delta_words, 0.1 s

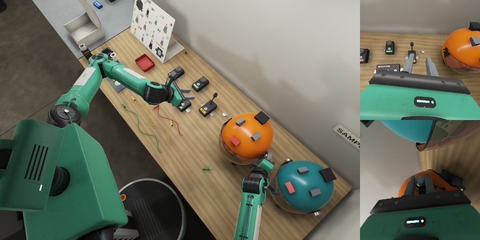R 271 1045 319, 47 53 71, -43 84 -34, 25. L -62 905 592, 68 65 34, 45 0 -89, 33. Base. Camera 1205, -11 89 45, 99 12 0

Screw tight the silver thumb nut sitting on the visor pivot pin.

R right 4 down 3 near 1 tipnear 13 cw 1 tipleft 15 close 5 L right 0 B500500500
